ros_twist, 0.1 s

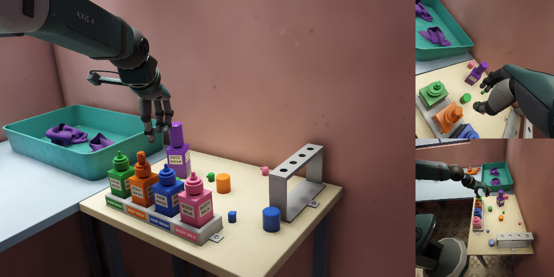R 559 224 982, -1 5 -100, 95 31 1, 35, tips 15 21 124, 24 72 125, 7 71 125. Base. Camera 7 -395 1269, 71 61 -35, 63 -78 -7

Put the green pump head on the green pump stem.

twist: {linear: {x: 0.213, y: -0.025, z: -0.111}, angular: {x: -0.44, y: -0.21, z: 0.50}}
gripper: {position: 0.035}
thumb: {thumb_x: 0.000, thumb_y: 0.000, thumb_z: 0.000}
index: {index_x: 0.000, index_y: 0.000, index_z: 0.000}
middle: {middle_x: 0.000, middle_y: 0.000, middle_z: 0.000}
cmd_vel: {linear: {x: 0.000, y: 0.000}, angular: {z: 0.00}}
